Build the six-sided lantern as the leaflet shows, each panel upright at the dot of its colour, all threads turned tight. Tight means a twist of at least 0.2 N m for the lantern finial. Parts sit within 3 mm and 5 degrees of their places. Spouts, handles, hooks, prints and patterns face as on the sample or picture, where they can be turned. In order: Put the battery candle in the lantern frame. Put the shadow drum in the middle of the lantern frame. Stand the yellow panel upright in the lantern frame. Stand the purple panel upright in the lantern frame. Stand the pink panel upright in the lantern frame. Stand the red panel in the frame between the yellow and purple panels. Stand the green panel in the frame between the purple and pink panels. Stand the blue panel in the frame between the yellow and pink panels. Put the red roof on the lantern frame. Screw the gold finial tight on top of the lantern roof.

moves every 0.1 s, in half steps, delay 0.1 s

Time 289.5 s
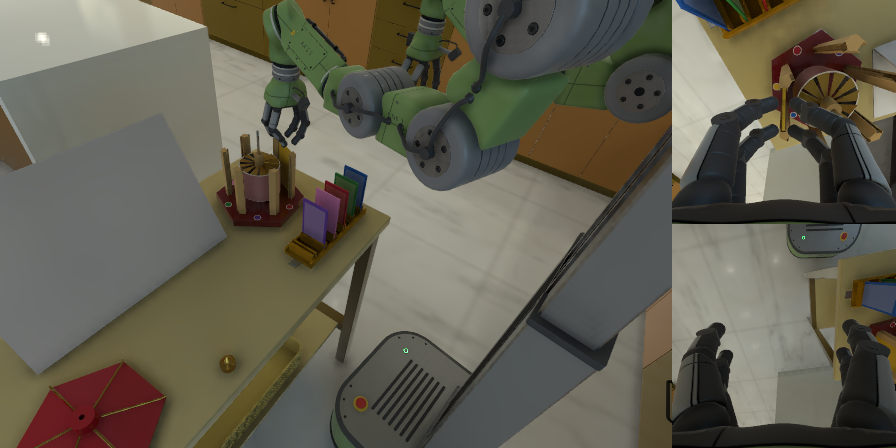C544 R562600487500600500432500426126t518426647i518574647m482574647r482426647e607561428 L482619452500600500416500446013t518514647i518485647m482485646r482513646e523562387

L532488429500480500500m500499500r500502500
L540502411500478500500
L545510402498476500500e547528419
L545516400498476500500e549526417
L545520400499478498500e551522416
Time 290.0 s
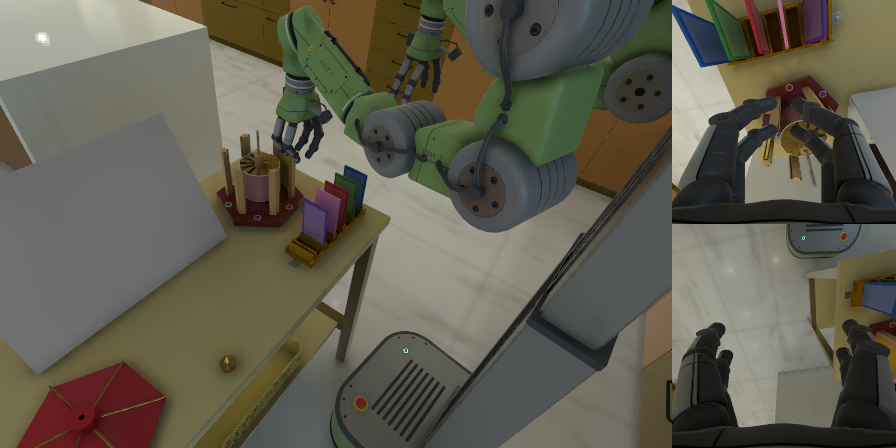C544 R562600486500600500432500426126t518426647i518574647m482574647r482426647e607561428 L492618431499600500428500431016t518515647i518484647m482484646r482516646e533566370

L545522402499478498500
L541524407498478500500
L535520426498484500500
L525514447498488500500
L513508470
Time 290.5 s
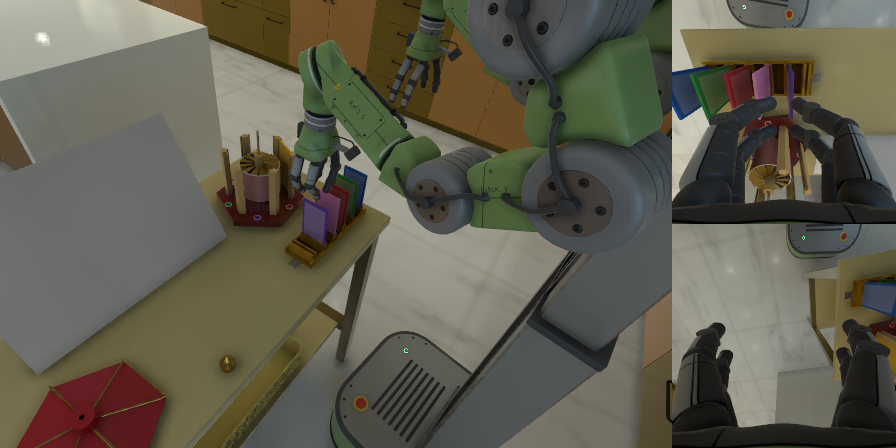C544 R562600486500600500432500426126t518426647i518574647m482574647r482426647e607561428 L502623408500600500442500419016t518515647i518484647m482484646r482516646e547570348

hold
hold
hold
hold
hold
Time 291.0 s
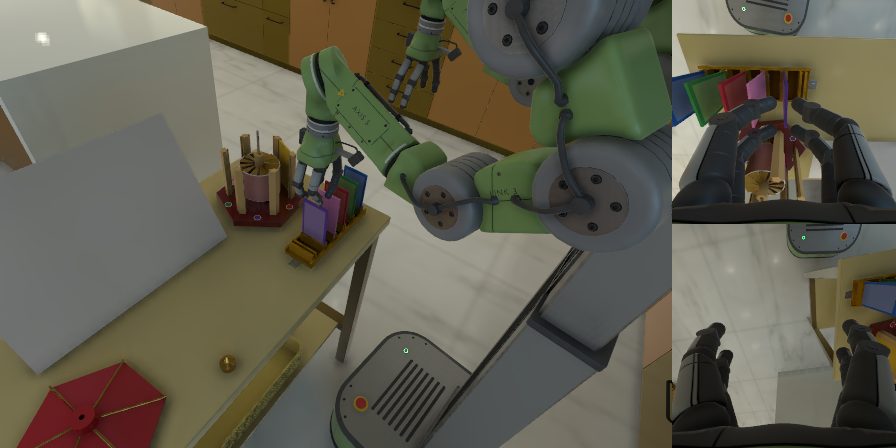C544 R562600487500600500432500426126t518426647i518574647m482574647r482426647e607561428 L503624406500600499443499418016t518515647i518484647m482484646r482516646e549571345

L503516497
L503532497t500496499i500504499m500502500r500498500
L500536498t500494499i500506499m500504500r500495500
L500530498t500495500i500506500m500504500
L500518498502500500500t500496500i500505500m500504500r500495500
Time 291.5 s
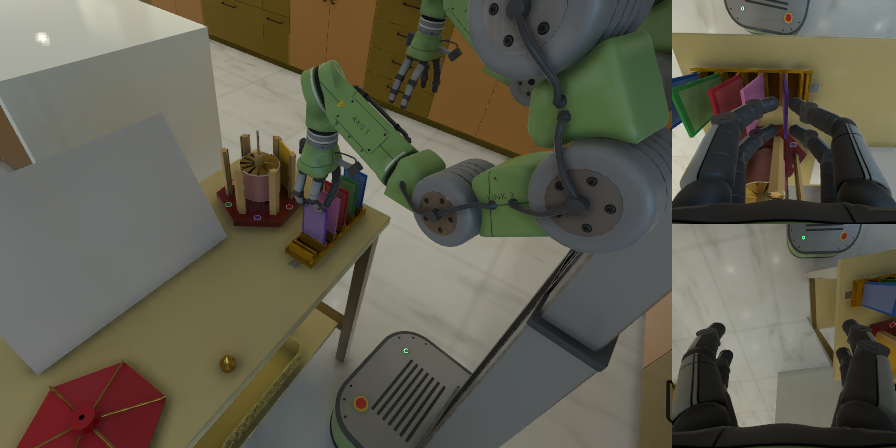C544 R562600487500600500432500426126t518426647i518574647m482574647r482426647e607561428 L503631406500600499443499418007t518511646i518488646m482486646r482513647e549573344

Lt500496500i500504500m500504500r500495500
Lt500495500i500505500m500504500r500495500
Lt500501500i500501500m500505500r500495500
Lt500501500m500505500r500495500
Lt500494497i500508496m500506497r500493497
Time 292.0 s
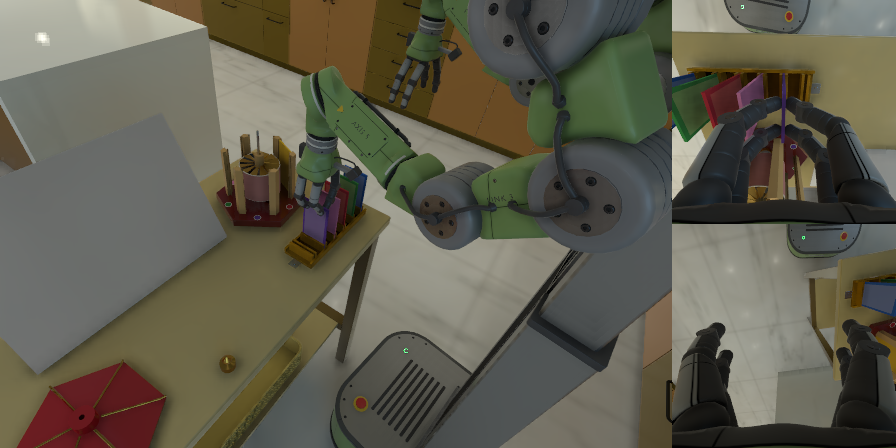C544 R562600486500600500432500426126t518426647i518574647m482574647r482426647e607561428 L503632406500600500443500418002t518509647i518491647m482491647r482508647e549574344

Lt500488495i500516493m500513493r500486493
Lt500485493i500521489m500519489r500480488
hold
L502500499r500482490
hold
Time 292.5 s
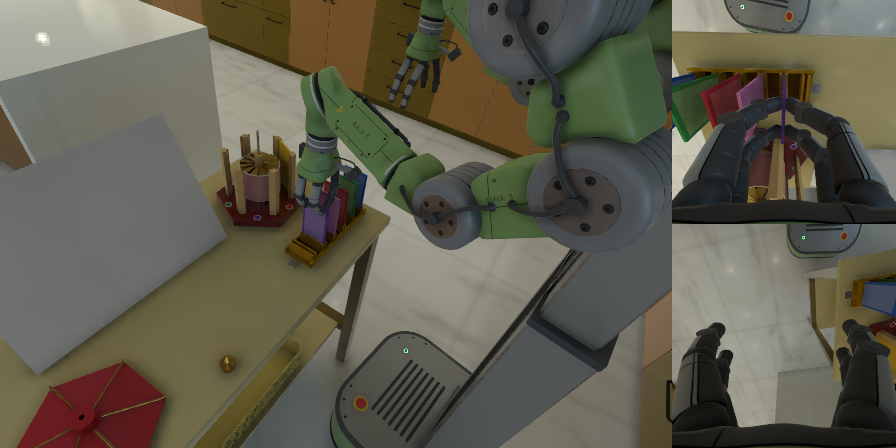C544 R562600487500600500432500426126t518426647i518574647m482574647r482426647e607561428 L503632406500600500443500418000t518507646i518492646m482492646r482506646e549574344

hold
L502474500
L500448500500498500500
L492434500500490500500
L479428501500480500500e483478520
L455424508498474500500e466484539
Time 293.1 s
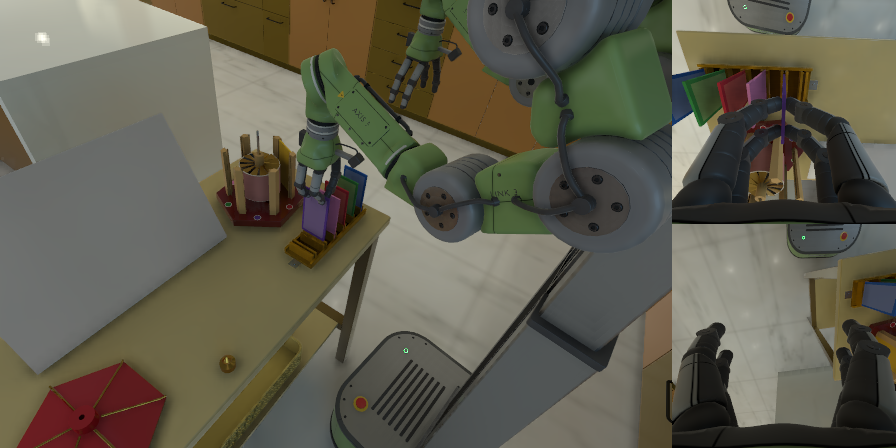C544 R562600487500600500432500426126t518426647i518574647m482574647r482426647e607561428 L502623406500600500446500416000t518507646i518492646m482492646r482506646e549570345

L432426516498468500500e450480552
L419432521500466498500e441474558
Re500502500 L416436523500468500500e437464555
L418438531500468500500
L426440540500466500500
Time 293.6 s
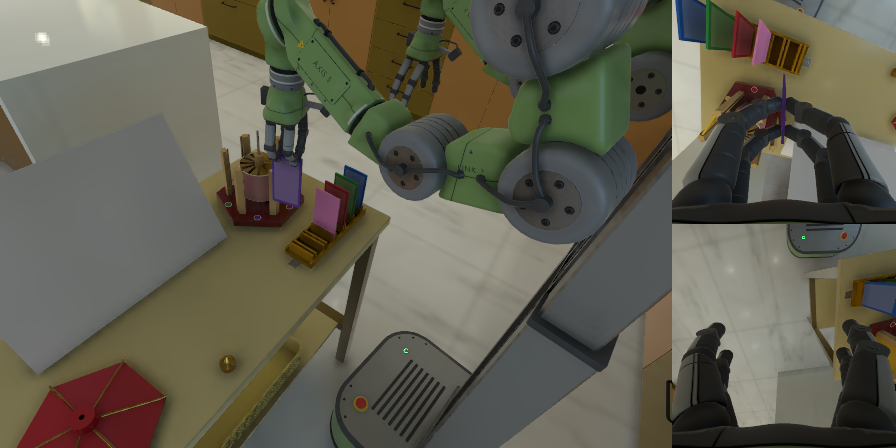C544 R562600487500600500432500426126t518426647i518574647m482574647r482426647e607561428 L484604411501600500472500404000t518507646i518492646m482492646r482506646e535563358

L440446551501468502500
L453456557501470502500
L471478544501476502500
L485500527501482502500
L498508510
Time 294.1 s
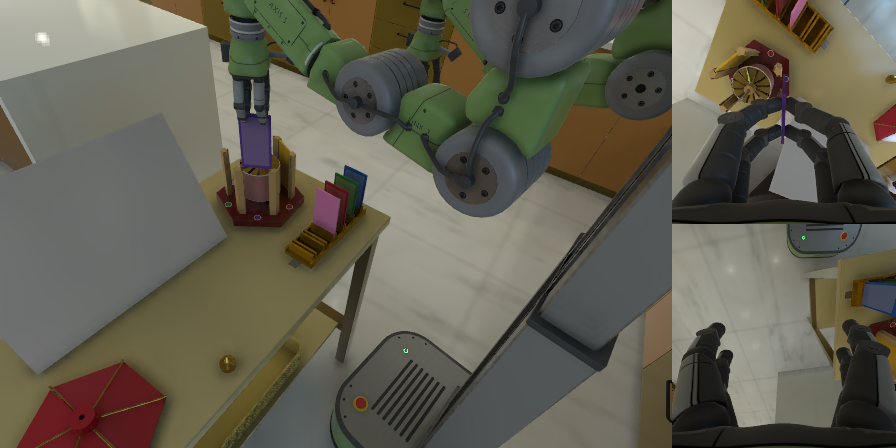C544 R562600487500600500432500426126t518426647i518574647m482574647r482426647e607561428 L468592424501600500501500400000t518507646i518492646m482492646r482506646e521550372

hold
L503500497
Lt500486493m500518491r500483491
hold
L500502500500498500500
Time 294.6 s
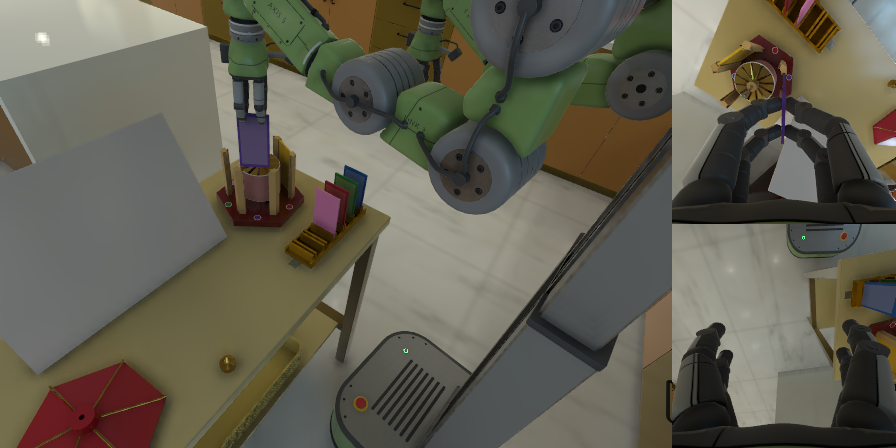C544 R562600486500600500432500426126t518426647i518574647m482574647r482426647e607561428 L468593425500600500504500400000t518506646i518492646m482492646r482506646e520551373

L500508498
L500516498
L501526496
L503542497
L502558499
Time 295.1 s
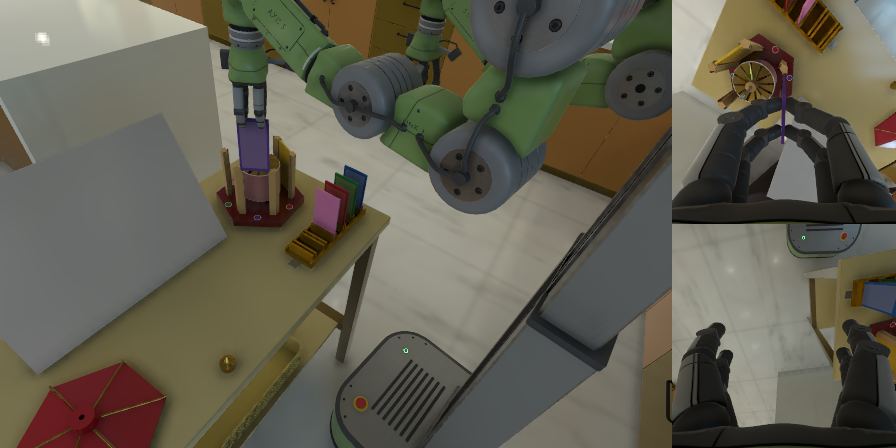C544 R562600487500600500432500426126t518426647i518574647m482574647r482426647e607561428 L467597425500600500505500400000t518506646i518492646m482492646r482506646e520553372

L500578498500500500500
L500592498
L500592498
L502580499
L502560499
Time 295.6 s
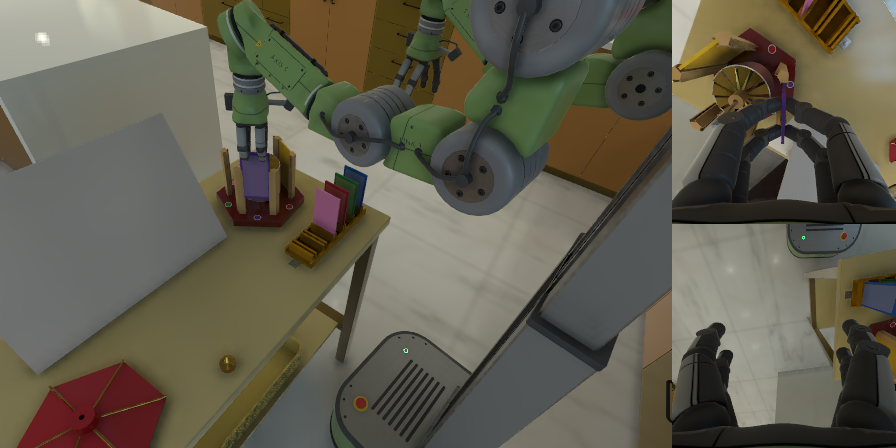C544 R562600487500600500432500426126t518426647i518574647m482574647r482426647e607561428 L467618425501600500505500400000t518506646i518492646m482492646r482506646e521564371

L502538499
L500518498
Li500521489m500517492r500483492
L502500499
hold
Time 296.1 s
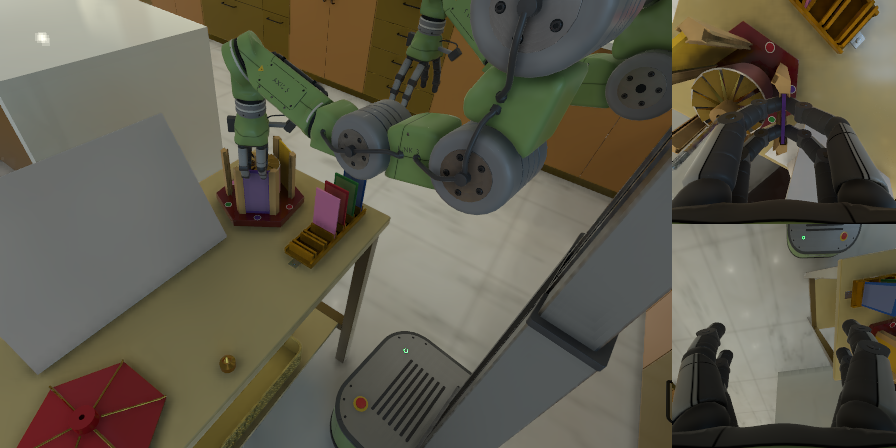C544 R562600486500600500432500426126t518426647i518574647m482574647r482426647e607561428 L467628425501600500505500400000t518506646i518492646m482492646r482506646e522568371

Lt500489495i500516492m500513494r500487494
Lt500496498i500506498m500505498r500495498
L500502498t500501500i500499500m500499500r500501500
Lt500501500i500499500m500499500r500501500
Lt500502500i500498500m500498500r500502500
Lt500502500i500498500m500498500r500502500
L502496499t500506500i500495500m500494500r500506500
L502474499t500506500i500495500r500506500
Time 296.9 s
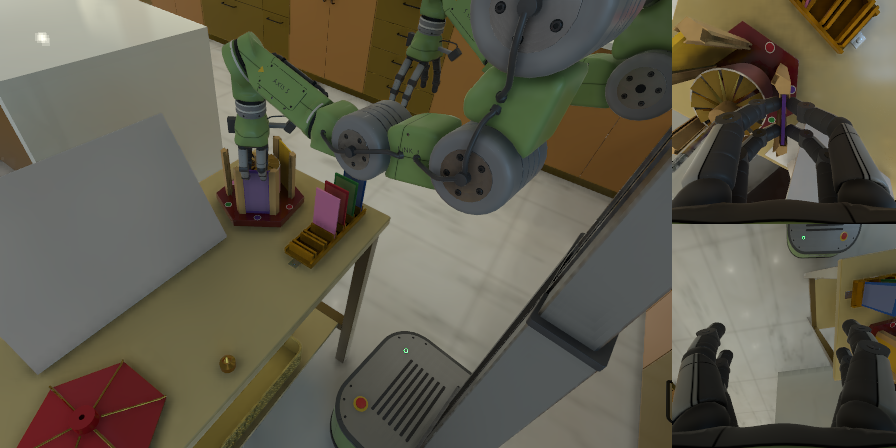C544 R562600487500600500432500426126t518426647i518574647m482574647r482426647e607561428 L467629425501600500505500400004t518509646i518490647m482489646r482509647e522568371

L502452499t500502500i500498500m500499500r500503500
L507446498500504500500t500502500i500498500m500498500r500503500
L514452495500512500500t500502500i500498500
L533464490500522500500
L557476485498530500500
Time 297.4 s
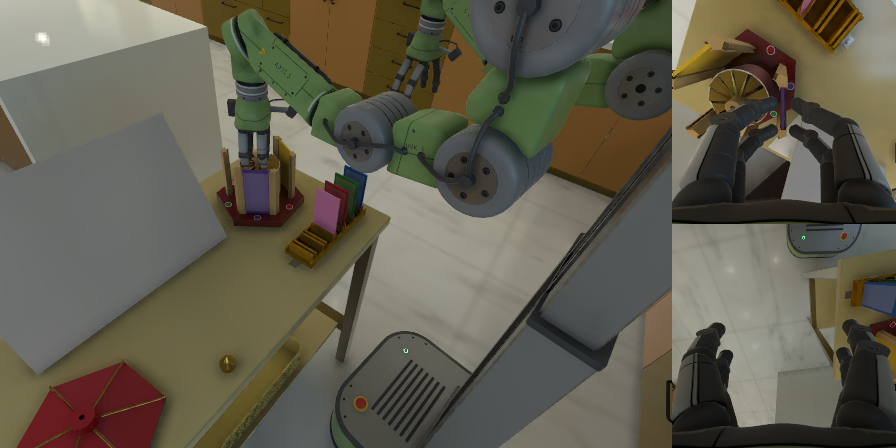C544 R562600487500600500432500426126t518426647i518574647m482574647r482426647e607561428 L469618425500600500501500400014t518515647i518485647m482485646r482515647e523564370

L577492480498534500500e546518470
L588504476500536500500
L597514474500536498500
L599520473499536498500
L594524476498536500500
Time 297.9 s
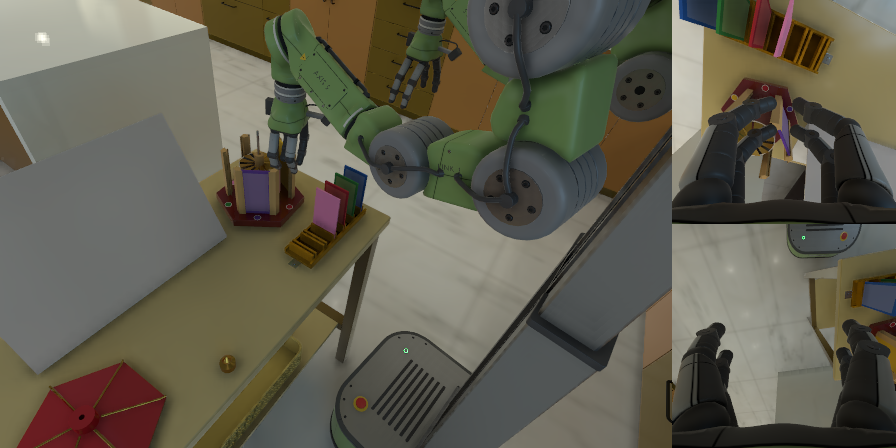C544 R562600487500600500432500426126t518426647i518574647m482574647r482426647e607561428 L489616420500600500470500405016t518516647i518484647m482484646r482516647e536569360

L586528478500536500500
L562528484500528498500
L540526489500518498500
L518516494500510498500
L505506497
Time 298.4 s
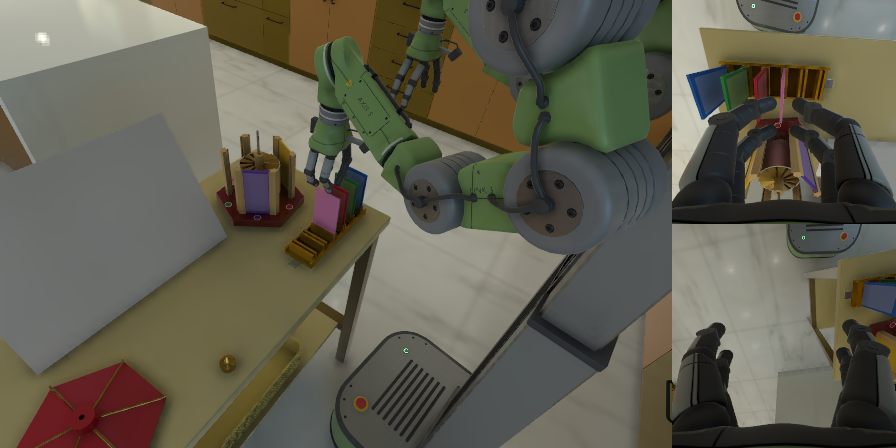C544 R562600486500600500432500426126t518426647i518574647m482574647r482426647e607561428 L509623415499600500445500417016t518516647i518484647m482484646r482516647e547573349

hold
hold
L501516496
L501532496t500497500i500503500m500502500r500497500
L500534498t500495500i500505500m500504500r500495500
